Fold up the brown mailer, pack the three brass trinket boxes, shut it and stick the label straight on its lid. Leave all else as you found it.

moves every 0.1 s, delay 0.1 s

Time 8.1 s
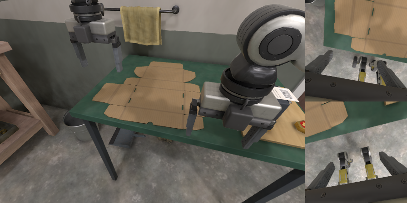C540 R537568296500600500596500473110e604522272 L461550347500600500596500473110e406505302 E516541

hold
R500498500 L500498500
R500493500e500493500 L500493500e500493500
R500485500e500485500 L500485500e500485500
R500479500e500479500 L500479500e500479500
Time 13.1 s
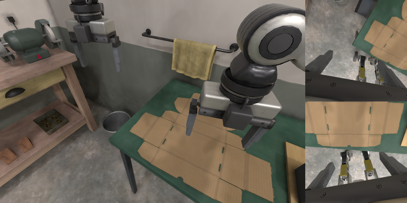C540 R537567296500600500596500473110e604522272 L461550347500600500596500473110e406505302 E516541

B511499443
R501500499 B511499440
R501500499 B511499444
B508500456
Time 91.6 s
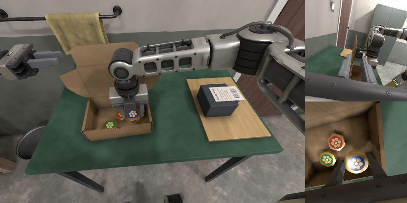C550 R483607321500600500599500515054e553538316 L433556339599500515515500401024e382528264 E492550

R500525500
R501515500500500500511
R500506500
hold
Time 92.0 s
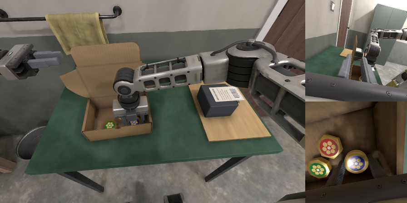C550 R483619321500600500599500516054e552545315 L433556339599500515515500401024e382528265 E492550

R500501500
hold
hold
hold
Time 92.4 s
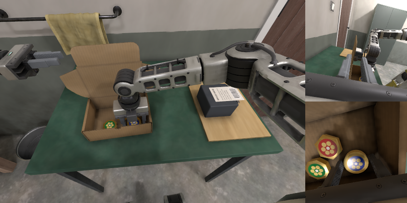C550 R483619321500600500599500516065e552545315 L433557339599500515515500401024e382528265 E492550

hold
R500490500
R500480501
R500471501e502481503
R500465500
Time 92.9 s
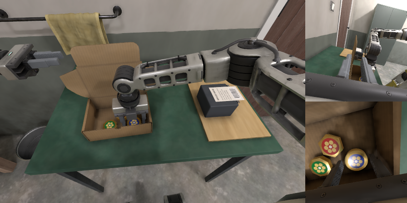C550 R483615321500600500599500516065e553544315 L433556339599500515515500401024e382528265 E492550

R500461500
R501463499
R500468500
R500477500
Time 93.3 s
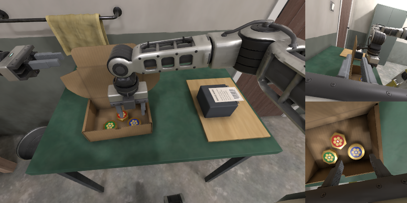C550 R483600321500600500599500515065e554536316 L433557339599500515515500401024e382529265 E492550

R500488500
hold
hold
hold
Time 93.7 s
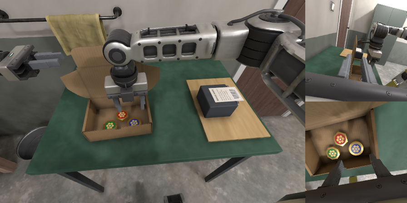C550 R483594321500600500599500516065e554533316 L433557339599500515515500401024e382529265 E492550

R505498502500500501518 L507500503499500500500
R512495503500500502500 L515500506498500500500
R519492504500500503500 L521500506498500500500
R522491505499500503500 L522500505
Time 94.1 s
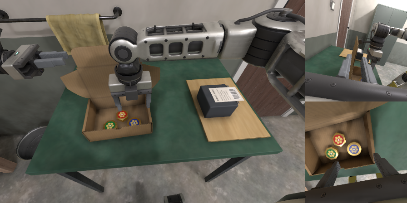C550 R486592321498600500599502516083e558532316 L437557341599500515515498401024e383528266 E492550

R523490506499500503500 L517500504
R524490506499500503500e528493496 L511500502500499500476
R524490505499500503500 L506500501
R524490505500500503500
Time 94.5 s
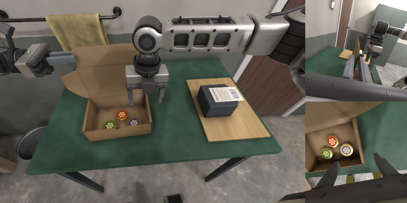C550 R496588324493600499599507516083e570530315 L444557342599500516516498401002e384528268 E492550

R522489507500500504500
R519488508499500505500 L500500500
R515486508499500505500 L500502499502500500500
R513485508499500506500 L501505498505500500500
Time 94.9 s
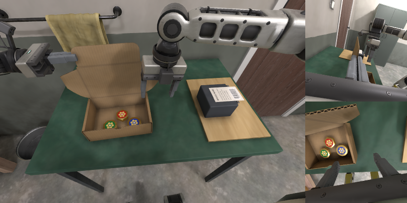C550 R505582327486599498598514515083e582529312 L444557342599500516516498401002e384528268 E492550

R509483510499500507500 L501506495513500502500
R506482512498500508500 L502507491521500503500e495503493
R502480513498500509500 L502509488530500504500e494503490
R500478513498500510500 L502511486537500505500e493508487
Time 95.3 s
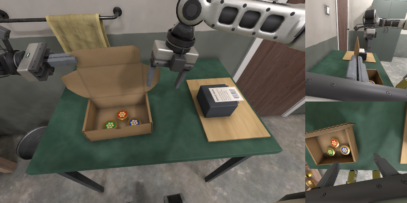C550 R509575332475597496596525515083e589529309 L444558340599500516515522404002e383529266 E492550

R497477514498500511500 L502514486544500507500e493513488
R496476515498500511500 L502516488549500507500e495514490
R495479515498500511500 L502519490552500508500
R494482516499500511500 L502521492553500508500
